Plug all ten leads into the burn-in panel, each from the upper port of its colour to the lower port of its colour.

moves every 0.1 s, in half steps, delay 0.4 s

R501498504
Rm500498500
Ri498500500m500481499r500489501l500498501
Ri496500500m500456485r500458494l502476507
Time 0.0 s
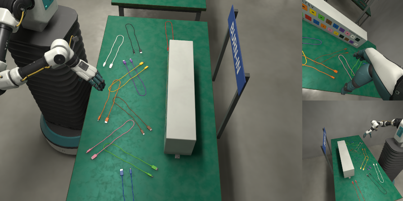C555 R434760457500600500596500473096t515488623i521606624m504606625r487607622l472604602e341727429

Ri495500500m502444462r502436467l506446496
Rm502458456r503448447l507438468
Ri498500500m502481468r502475456l504462454
Rl502488462
Rm500499494l500500484
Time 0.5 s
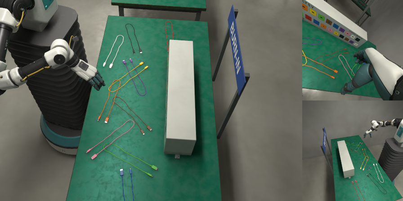C555 R434760457500600500596500473087t515488623i518605624m504573618r487578620l473590608e341727429

Rm500500495r500501495l501500495
hold
R504498507502500499500
R504500514506498498500l500500499
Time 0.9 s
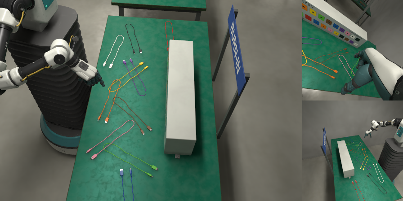C555 R434760457500600500596500473071t515488623i516605624m506543579r490539571l478539565e341727429

R503500520510498499500
R503502528514496498500
R503502536520496499500
R503502543524496498500
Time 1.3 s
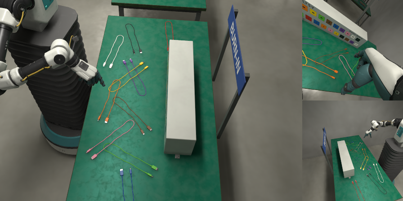C555 R434760458500600500596500473072t515488623i516605624m506543574r490540567l479539560e341728429

R505500548528496497500
R506498552532496496500
R507494558538498494500
R508488560542500493500
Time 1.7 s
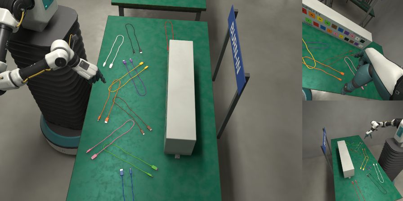C555 R435761464501599512597502475072t515488623i516605624m506543574r490540566l479539560e341729430

R508482562546500494500
R508474560552502492500
R511468557556506493500
R515462548558510493500
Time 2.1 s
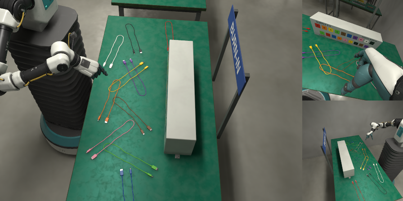C555 R435761474503595532597504478072t515488623i516605624m506543574r490540566l479539560e340732431

R519456540562512492500
R522450527566518493500
R523448510569522494500
R527448493569526496500
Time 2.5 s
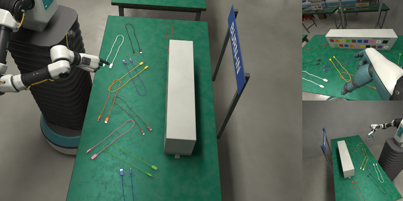C555 R437755488509574566597508478072t515488623i516605624m506543574r490540566l479539560e338736434

R529448476572530499500
R528452459573534501500
R527456445572534506500
R525460438572532508500
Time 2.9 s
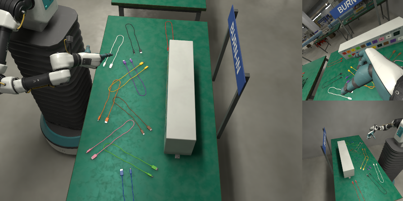C555 R441745493520542588595513472072t515488623i516605624m506543574r490540566l479539560e334741438

R523462432573530512500
R520468428574528513500
R520470426574524515500
R517478425575522517500
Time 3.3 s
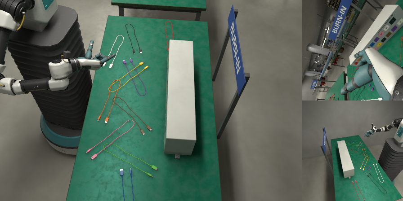C555 R448732484543491590586534462072t515488623i516605624m506543574r490540566l479539560e330744442

R517486423575520519500
R515500424575520519500
R515514424576522521500
R513526426575522524500
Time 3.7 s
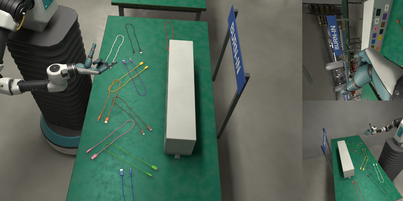C555 R452725467561455565575561472072t515488623i516605624m506543574r490540566l479539560e327744443

R512538429575520526500
R509552433576520527500
R505564441574522528500
R499572449572522530500
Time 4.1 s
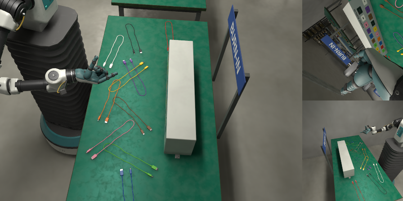C555 R455725449576440526562578500072t515488623i516605624m506543574r490540566l479539560e325742442

R494578460572520530500
R490584470571520533500
R485588481569520533500
R481590491567520534500
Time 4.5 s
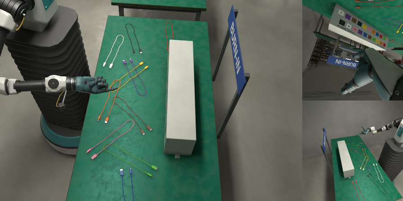C555 R457737434587453485549580535072t515488623i516605624m506543574r490540566l479539560e324740440

R474592497566520536500
R469590500564520539500
R466588503561522542500
R460584504557524543500
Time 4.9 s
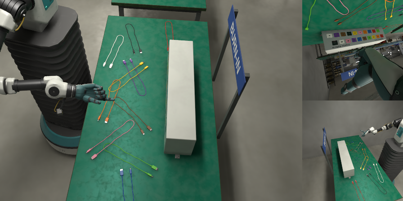C555 R454756427590488458539565565072t515488623i516605624m506543574r490540566l479539560e323737439

R456578507555524543500
R451570509551524544500
R449562511549524545500
R448552516547522545500
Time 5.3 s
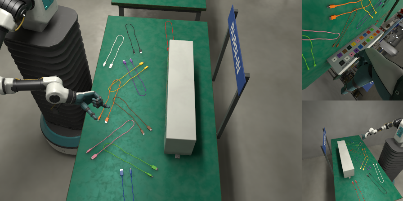C555 R447777426580532449536541584072t515488623i516605624m506543574r490540566l479539560e323735438

R449542520542520543500
R451532525540518541500
R451524527537518540500
R456516528535516536500
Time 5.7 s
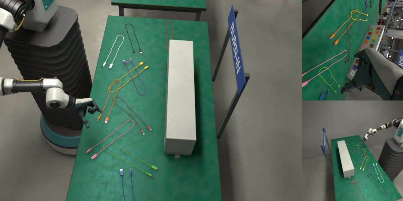C555 R436793428556571457541522588072t515488623i516605624m506543574r490540566l479539560e324733436

R458508528532514533500
R464502526529512530500
R467500525526510526500
R471496524523508523500
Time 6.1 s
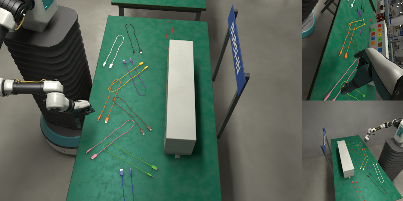C555 R424801433527593474548510587072t515488623i516605624m506543574r490540566l479539560e326731434

R475494521520508520500
R480494518515506517500
R483494515512504515500
R489494513511502511500
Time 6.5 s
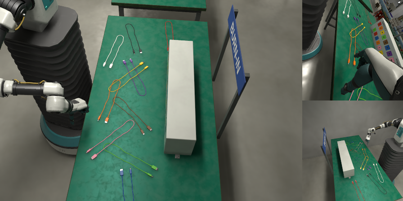C555 R416802439507599492554503584072t515488623i516605624m506543574r490540566l479539560e327729433

R492494508508502508500
hold
R499496502
hold
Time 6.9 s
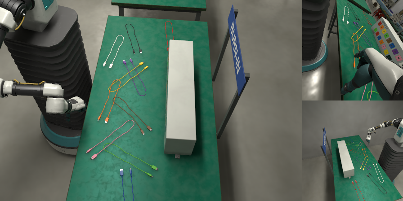C555 R411801442495600502557501582072t515488623i516605624m506543574r490540566l479539560e328728432

hold
hold
hold
hold
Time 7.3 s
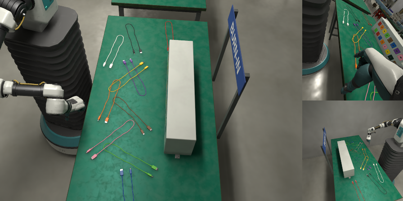C555 R410801443493600505558500582072t515488623i516605624m506543574r490540566l479539560e328728432

R503496503
hold
R503496503
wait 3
B499499501
B498498504
B495496509
B493493514
B490490519
B488488523
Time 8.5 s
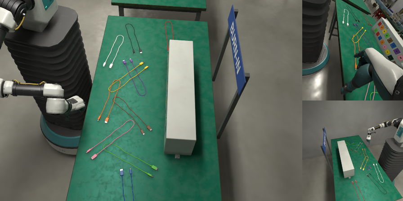C555 R411801443493600505558500582072t515488623i516605624m506543574r490540566l479539560e328728432

B485486527
B483483531
B481481536
B479480540
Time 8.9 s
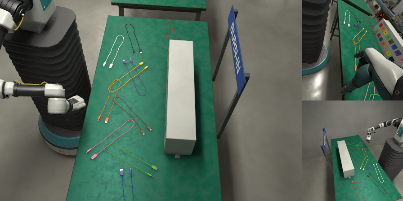C555 R411801443493600505555500584072t515488623i516605624m506543574r490540566l479539560e329728429

B477478543
B476475546
B474473549
B473472553
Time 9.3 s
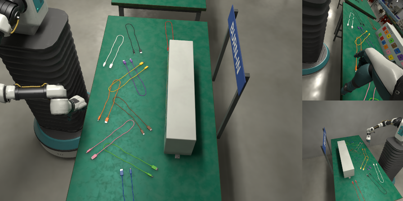C555 R412801443492600504546500589072t515488623i516605624m506543574r490540566l479539560e332728421

B472472554
B471470557
B470469559
B469468560
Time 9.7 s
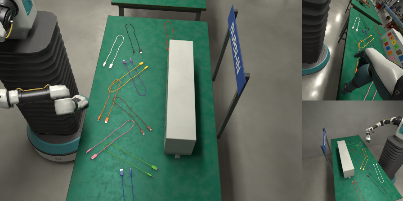C555 R413801444492600503535500594072t515488623i516605624m506543574r490540566l479539560e337728411

B468468560
B468467561
B468467562
B468467562
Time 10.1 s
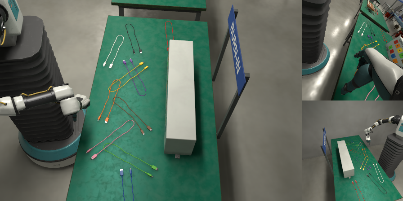C555 R415801444491600502519500598072t515488623i516605624m506543574r490540566l479539560e345728399

B469468560
B470468560
B470468559
R501498503 B470470557
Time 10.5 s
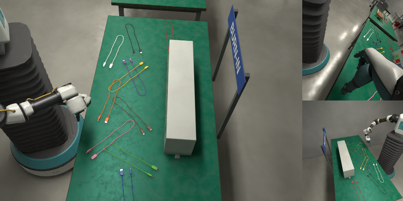C555 R416801445491600500499500600072t515488623i516605624m506543574r490540566l479539560e356728388

B471471555
B473472553
B474473550
B475475547
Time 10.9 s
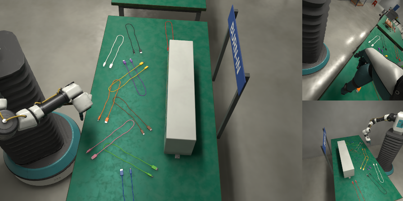C555 R418801447491600498481500598072t515488623i516605624m506543574r490540566l479539560e369728379

B477477544
B479479540
B481481536
B483483533
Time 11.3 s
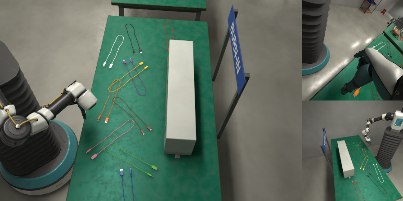C555 R419801448492600497465500594072t515488623i516605624m506543574r490540566l479539560e382728374

B485486529
B487488524
B489490519
B492492515
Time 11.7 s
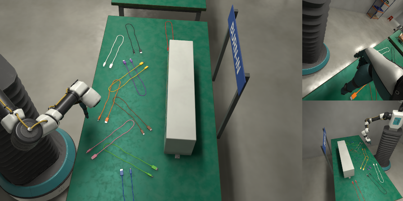C555 R419801449492600496454500589072t515488623i516605624m506543574r490540566l479539560e392728371

B495495510
B497497505
hold
hold
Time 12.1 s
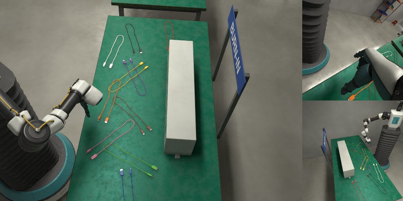C555 R420801450492600495448500585072t515488623i516605624m506543574r490540566l479539560e398728369

hold
hold
hold
E492499
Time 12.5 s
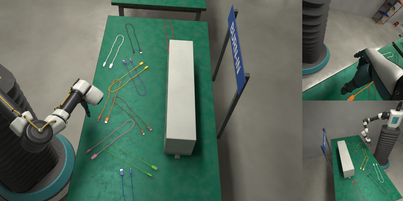C555 R420801450492600495446500584072t515488623i516605624m506543574r490540566l479539560e400728369

E469494
E436488
E403482
E379477
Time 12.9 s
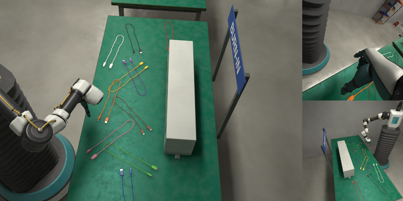C555 R420801450492600495446500584072t515488623i516605624m506543574r490540566l479539560e400728369

E369476
E376477
E399481
E435488
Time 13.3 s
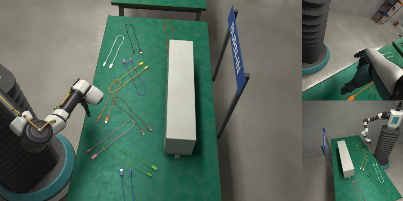C555 R420801450492600495446500584072t515488623i516605624m506543574r490540566l479539560e400728369

hold
hold
hold
hold
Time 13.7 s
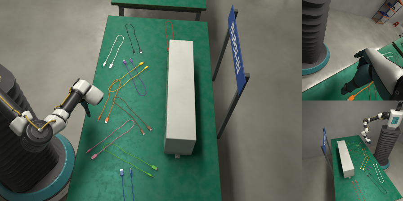C555 R420801450492600495446500584072t515488623i516605624m506543574r490540566l479539560e400728369

hold
hold
R503508484500492500500t500503501i500497501
R508520464500482502500t500512501i500489501
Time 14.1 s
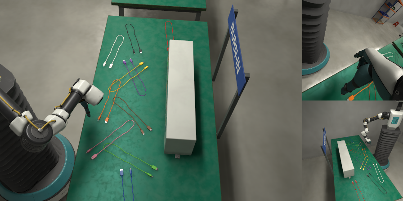C555 R420801450492600495446500584072t515488623i516605624m506543574r490540566l479539560e400728369

R514534443498472502500
R519540429498466502500t500512500i500487497
R519544423498462502500t500509496i499487489
R519544423498462502500t500511490i500485483
R519544423498462502500t501512483i501489486
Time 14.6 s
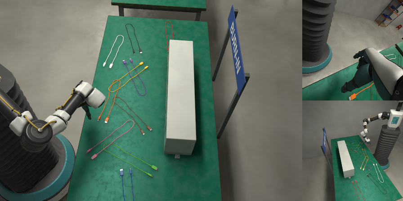C555 R421803446492600495441500581066t515492624i516601625m506543574r490540566l479539560e399728369

R519542423496462502500t501509486i502490493
R519544423496462500500t501511491i502490498
R517542429496464500500t501510497i501495500
R514534441496472500500t500508499i500498500
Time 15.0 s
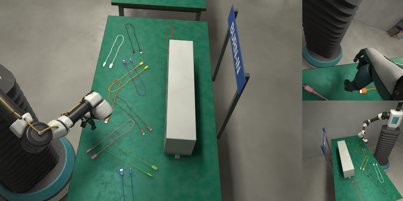C555 R425813429493599492421499561037t516510618i515579612m506543574r490540566l479539560e397734371

R509522458498480500500t500504498i501493497m500500499r500501499l500500499
R503510478498488500500t500498500i500497500m501500500r500501500l501500500
Rt500501500m500500501
Ri500500501m500500501
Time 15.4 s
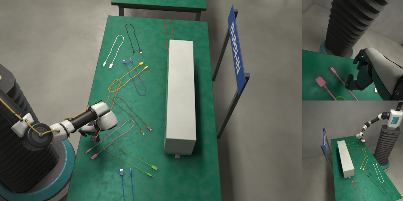C555 R429822414494599488408499539019t517522607i517570608m506543574r490540566l479539560e394742375

Rt501512496i502490495m500500498r500500498l500501498
Rt501502500i500501500m500501500r500499500l499500500
R493500510t500501500i499499500m500501500
R484506525t500505499i500496499m500500499r500500499l500500499
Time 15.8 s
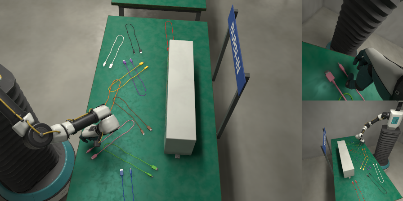C555 R430825409495599487405500533016t517524606i517567608m506543574r490541566l479539560e393745378

R476510537t500502501i500498501m500500501r500501500l501500501
R474514538t500502500i500498500l501500500
R480516529t501509497i501491497m500500499r500500499l501500499
R489518515t500503499i500497499m500500499r500499500l501500500
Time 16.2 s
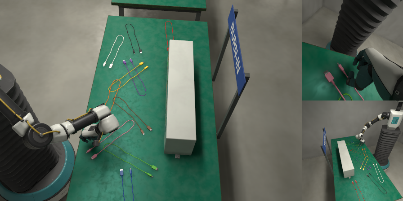C555 R430825410495599487406500533011t517529606i518564607m506544574r490540566l478539559e393745378

R496520506t500498502i499503502m500500501r500500501l500500501
R498520502t500495503m500500502r500500501
R498514502t500496502m500500501
hold
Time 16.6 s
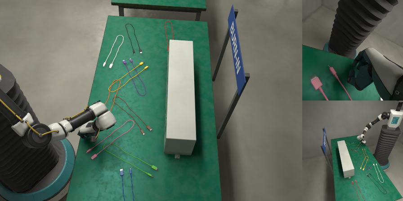C555 R426829417495599487406500533000t518536604i519556605m506544573r490540565l479539558e390750381

hold
hold
hold
hold
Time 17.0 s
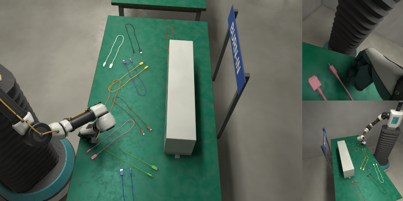C555 R425833417495599487406500533006t518532606i518562608m506544574r490540566l479539560e389754384

R500496500
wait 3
R498502502
R498506502
hold
hold
R498486500
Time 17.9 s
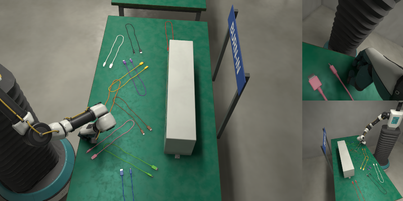C555 R426833417495599487406500533006t518532606i518562608m506544574r490540566l479539560e389754384

R498468496t499494502i499506500
R511454481500506500500t499494500
R522454465500510500500i500504500
R526464464500512500500t500499499i500501500
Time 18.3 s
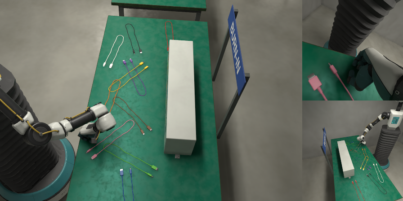C555 R426833417495599487406500533006t518532606i518562608m506544574r490540566l479539560e389754385

R520478471500510500500
R511488485
hold
hold
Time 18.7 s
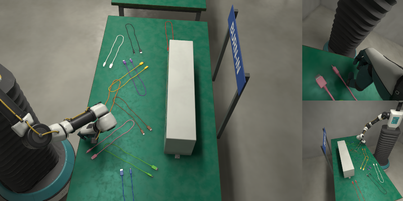C555 R427827414495599487406500535014t517527607i517567608m506544574r490540566l479539560e392747378

hold
R493512486498498500500
R490528469498494500500
R490536467500494500500
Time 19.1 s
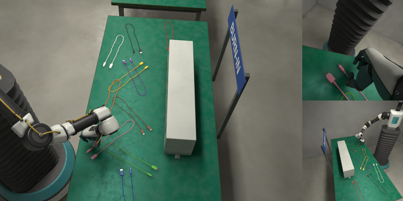C555 R431824409494599488408500540014t517527606i517567608m506544574r490540566l479539560e394742376

R493532480
R497528492500498498500
R496524498
R498514502
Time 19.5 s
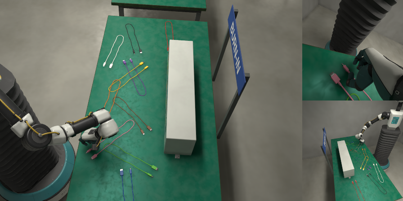C555 R430827406495599487408500538014t517527606i517567608m506544574r490540566l479539560e393744376

hold
R498504502500500502500
hold
Rt500499501
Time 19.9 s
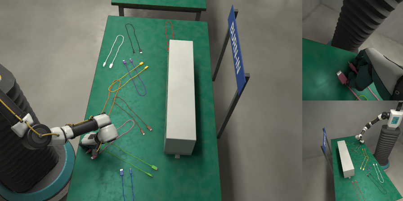C555 R429833403496599487407501537014t517527606i517567607m506544574r490540566l479539560e391748379

hold
hold
Rt500504501i500496501
hold
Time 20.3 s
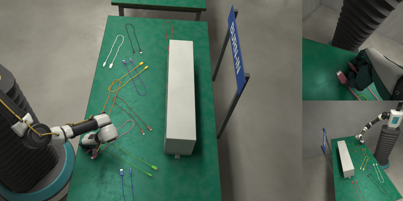C555 R429833403495599487407501536013t518527606i517567607m506544574r490540566l479539560e391748380

Ri500496501
R496504500i501495501
hold
Rt500503500i501495500
Rt500498500i500495500
